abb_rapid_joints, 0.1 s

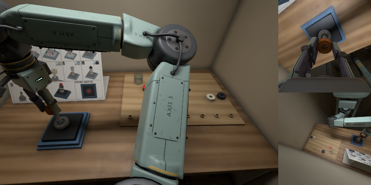R joints 23 115 -68 111 -58 100 -54, 526 260 145, 0 0 -100, -49 -87 0, 36. Torso joints 590. Base. Head -3 43. Camera 238 -4 464, 72 -4 -69, -5 -100 0
MoveAbsJ [22.5,115.2,-68.0,111.1,-58.3,99.6,-54.4], vmax, fine, tool0;
g_MoveTo 36.3;
Set_torso [589.7];
Set_base [0.0,0.0,0.0];
Set_head [-2.9,43.5];

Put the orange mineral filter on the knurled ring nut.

MoveAbsJ [22.6,114.4,-68.8,112.3,-59.2,98.6,-54.0], vmax, fine, tool0;
g_MoveTo 33.1;
